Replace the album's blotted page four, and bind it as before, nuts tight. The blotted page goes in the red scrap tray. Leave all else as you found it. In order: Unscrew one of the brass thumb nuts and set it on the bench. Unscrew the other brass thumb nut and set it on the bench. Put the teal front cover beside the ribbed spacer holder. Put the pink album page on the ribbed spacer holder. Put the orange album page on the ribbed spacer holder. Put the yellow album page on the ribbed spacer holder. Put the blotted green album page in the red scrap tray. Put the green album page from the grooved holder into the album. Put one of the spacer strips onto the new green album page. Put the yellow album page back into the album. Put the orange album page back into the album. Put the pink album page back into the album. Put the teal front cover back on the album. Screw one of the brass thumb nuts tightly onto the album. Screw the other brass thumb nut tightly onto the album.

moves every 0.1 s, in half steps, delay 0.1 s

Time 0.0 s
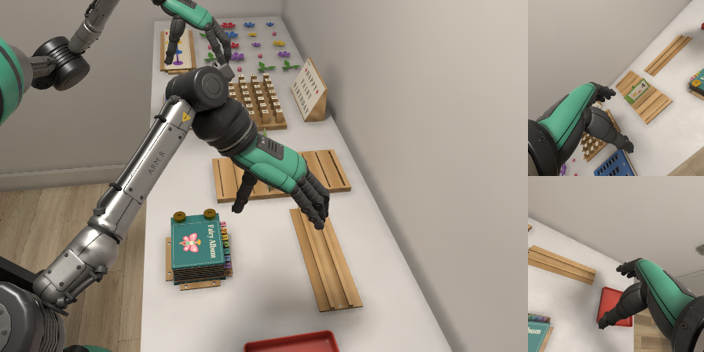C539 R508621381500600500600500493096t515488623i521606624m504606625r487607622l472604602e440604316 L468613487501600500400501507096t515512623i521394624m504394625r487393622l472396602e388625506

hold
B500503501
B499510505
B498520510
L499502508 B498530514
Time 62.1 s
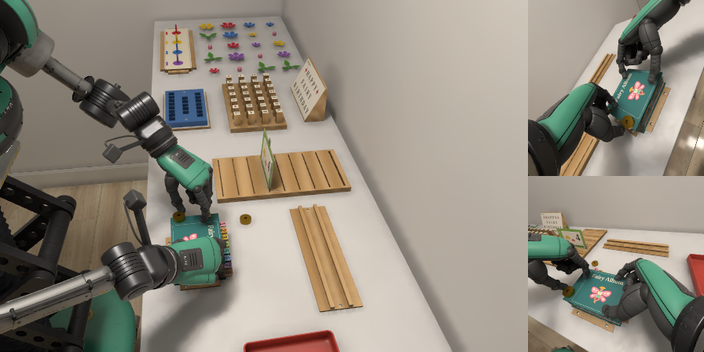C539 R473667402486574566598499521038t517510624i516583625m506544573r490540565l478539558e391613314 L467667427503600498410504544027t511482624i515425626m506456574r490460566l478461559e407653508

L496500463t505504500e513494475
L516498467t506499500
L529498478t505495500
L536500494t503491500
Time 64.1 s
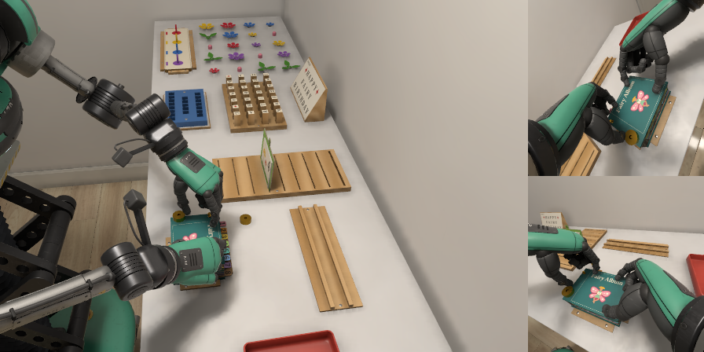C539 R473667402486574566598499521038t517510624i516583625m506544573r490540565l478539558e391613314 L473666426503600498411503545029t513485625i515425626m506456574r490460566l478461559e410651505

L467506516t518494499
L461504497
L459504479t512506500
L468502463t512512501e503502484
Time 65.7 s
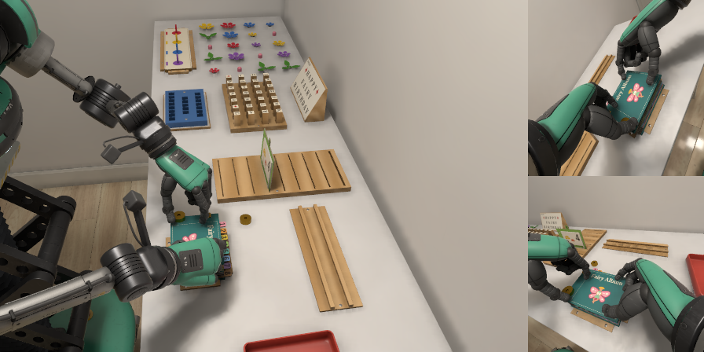C539 R473667402486574566598499521038t517511624i516584625m506544573r490540565l478539558e391613314 L466667426503600498410504544031t537487624i515425626m506456574r490460566l478461559e407653508

L499500468t486498501
L517500470t486492501
L528500480t488490500
L535500497t490494500
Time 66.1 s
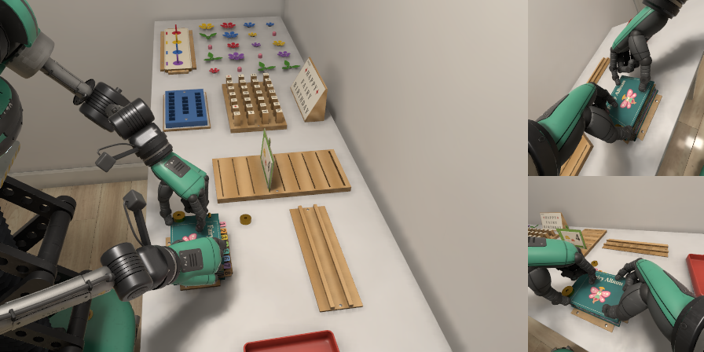C539 R473667402486574566598499521038t517511624i516584625m506544573r490540565l478539558e391613314 L469667420503600498410504544028t522484625i515425626m506456574r490460566l478461559e410652503

L534500512
L520500526t492498500
L502502537t492500500
L482502534t494501500
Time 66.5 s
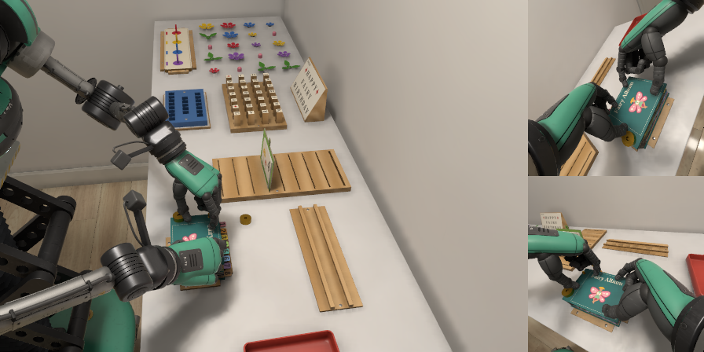C539 R473667402486574566598499521038t517511624i516583625m506544573r490540565l478539558e391613314 L473667425503600498410504544021t516476624i515425626m506456574r490460566l478461559e410651505

L470502523t496504500
L464502504t498506500
L467502486t501507500
L480500472t504505500
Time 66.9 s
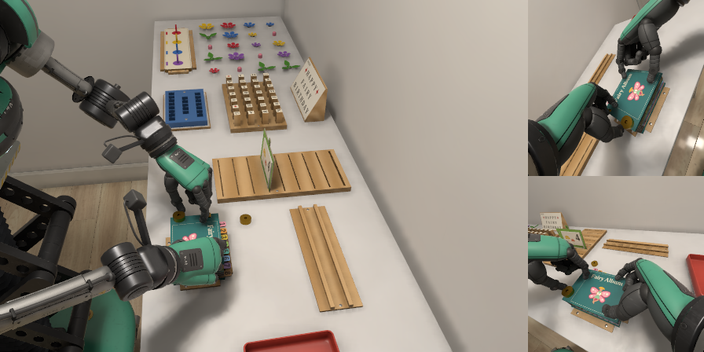C539 R473667402486574566598499521038t517511624i516583625m506544573r490540565l478539558e391613314 L467667427503600498410504544025t508481624i515425626m506456574r490460566l478461559e407653508

L496498463t507503501
L516498467t509499501
L530498475t509493501
L537500492t506489500
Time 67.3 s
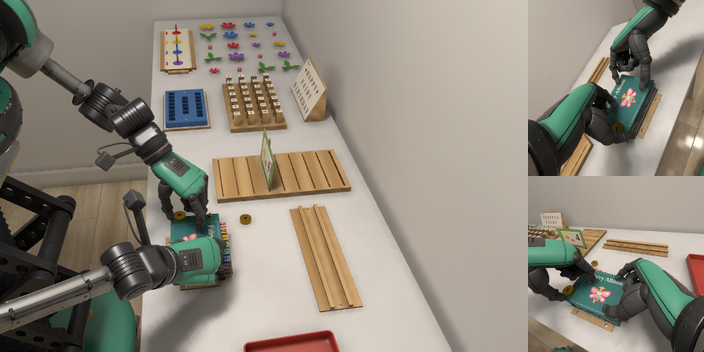C539 R473667402486574566598499521038t517511624i516584625m506544573r490540565l478539558e391613314 L468667421503600498410503544035t517491625i515425626m506456574r490460566l478461559e409652502

L536500511t501487499e513486507
L524500528t497489499
L506500538t494493499
L485502535t492498500
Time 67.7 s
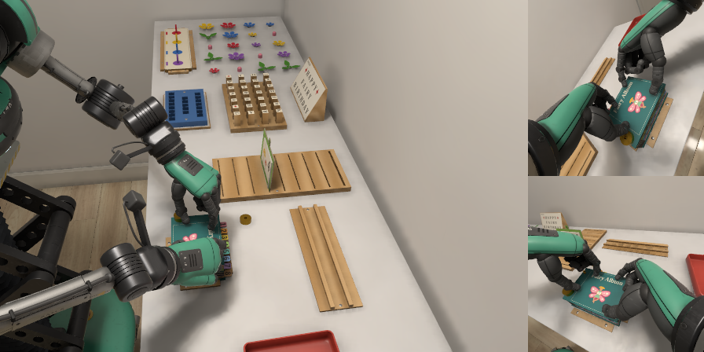C539 R473667402486574566598499521038t517511624i516584625m506544573r490540565l478539558e391613314 L473666424503600497410504544017t521473623i515425626m506456574r490460566l478461559e410651505

L472502524t492504501
L464502504t493510502
L464504487t497513502
L476502472t501516502
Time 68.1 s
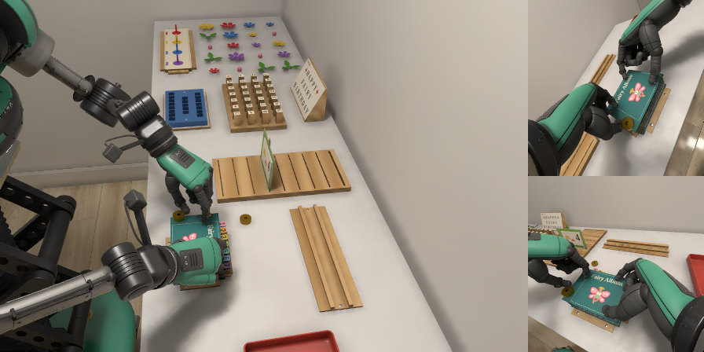C539 R473667402486574566598499521039t517510624i516583625m506544573r490540565l478539558e391613314 L467667427504600498410504544015t506471622i515425626m506456574r490460566l478461559e407652508

L491500461t507515502
L511500462t512508502
L529500472t515499501
L537500492t512491501
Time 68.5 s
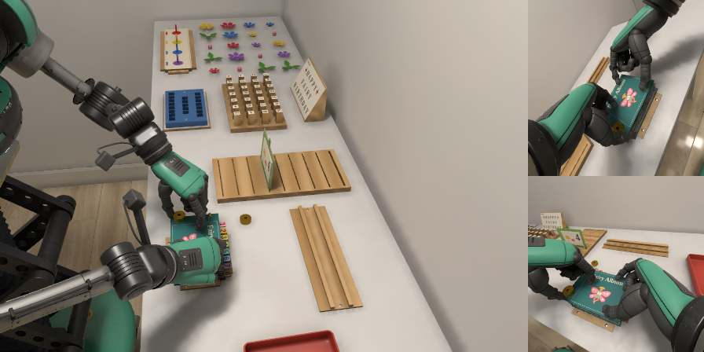C539 R473667402486574566598499521038t517511624i516584625m506544573r490540565l478539558e391613314 L468667421503600498410503544039t514495625i515425626m506456574r490460566l478461559e410652503

L537500509t506486500
L524500528t500485500
L507500539t497487499
L489502538t494493500
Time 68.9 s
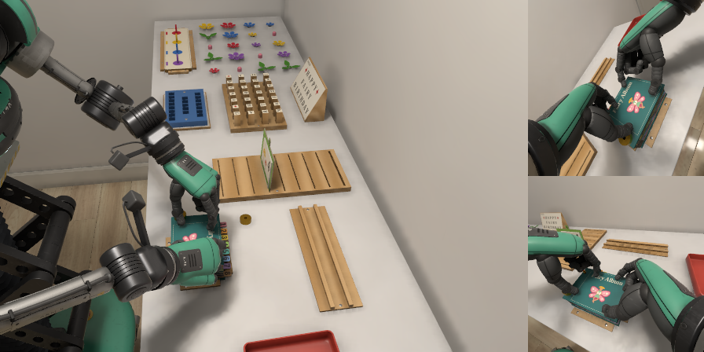C539 R473667401486574566598499521038t518510624i516584625m506544573r490540565l478539558e391613314 L472666424503600497410504544019t528475623i515425626m506456574r490460566l478461559e410651505

L474504527t491502501
L467504509t489510502
L465504496502502501500t486519503
L474504495t485526504
